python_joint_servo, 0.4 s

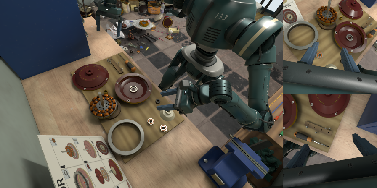R joints 70 76 -57 113 -89 84 0, 447 -332 191, 29 20 -94, 57 -82 0, 110. L joints 31 44 -16 120 -108 79 -8, 476 170 183, 45 -59 -67, -78 -62 2, 58. Torso joints 438. Base. Camera 750 355 667, -38 -43 -82, -82 57 8
right.servo_j([1.219, 1.328, -0.994, 1.967, -1.559, 1.463, 0.008])
right.gripper.move(0.110)
left.servo_j([0.549, 0.768, -0.281, 2.097, -1.878, 1.387, -0.142])
left.gripper.move(0.058)
torso.move(0.438)
base.move(0.000, 0.000, 0.000)

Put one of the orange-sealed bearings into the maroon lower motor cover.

right.servo_j([1.220, 1.327, -0.995, 1.966, -1.560, 1.463, 0.010])
left.servo_j([0.654, 0.702, -0.477, 2.027, -2.105, 1.532, 0.101])
